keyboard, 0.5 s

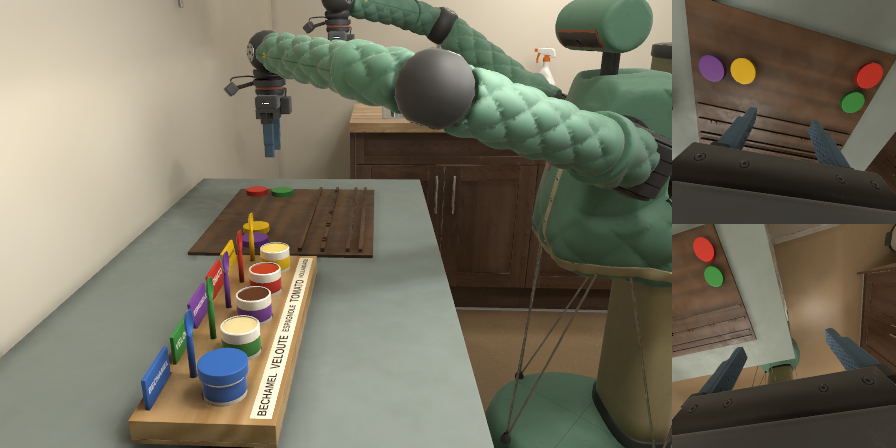R 5 135 1604, 0 100 0, 7 0 100, 110. L -146 258 1244, 0 100 0, 7 0 100, 73. Base. Camera 429, 0 34 94, 100 1 0

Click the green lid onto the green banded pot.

R> w1 L> a2 f52 w104
